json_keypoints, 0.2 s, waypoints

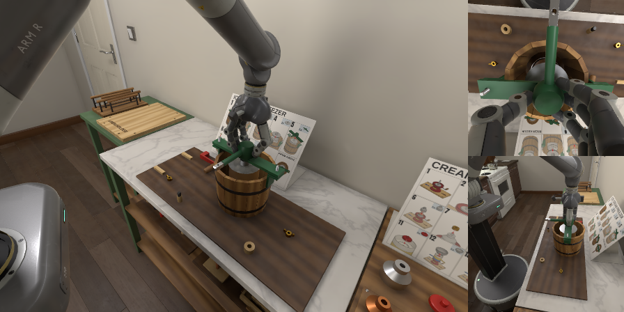R 650 177 243, -2 3 -100, -29 96 3, 50, tips 0 -34 176, 30 25 177, 0 39 179, -30 21 176. Base. Camera 274 -313 627, 46 69 -56, 85 -53 4
{"arm": {"points": [651.5, 174.1, 363.1, 659.7, 144.1, 242.1, 639.3, 210.5, 244.3], "thumb": [0.0, -33.8, 175.6], "index": [30.3, 24.9, 177.0], "middle": [0.0, 39.0, 179.0], "ring": [-30.3, 21.3, 175.8]}, "base": [0.0, 0.0, 0.000]}

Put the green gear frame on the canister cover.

{"arm": {"points": [650.7, 174.4, 360.0, 656.7, 151.8, 239.2, 640.6, 203.8, 240.9], "thumb": [0.0, -14.3, 170.1], "index": [30.3, 18.0, 174.6], "middle": [0.0, 16.7, 174.0], "ring": [-30.3, 17.9, 174.9]}}
